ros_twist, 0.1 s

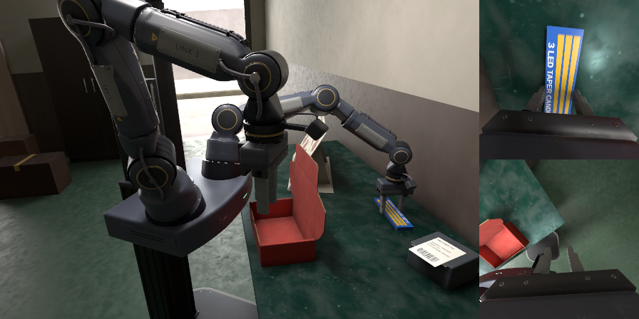R 379 -268 349, 0 0 -100, 0 -100 0, 30. L 619 369 14, 0 0 -100, -92 -40 0, 53. Base. Camera 549 -711 622, -41 83 -37, 90 42 -6

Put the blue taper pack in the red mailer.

right_twist: {linear: {x: 0.000, y: 0.000, z: 0.000}, angular: {x: 0.00, y: 0.00, z: 0.00}}
right_gripper: {position: 0.030}
left_twist: {linear: {x: 0.001, y: 0.000, z: 0.150}, angular: {x: 0.00, y: 0.00, z: 0.00}}
left_gripper: {position: 0.043}
cmd_vel: {linear: {x: 0.000, y: 0.000}, angular: {z: 0.00}}
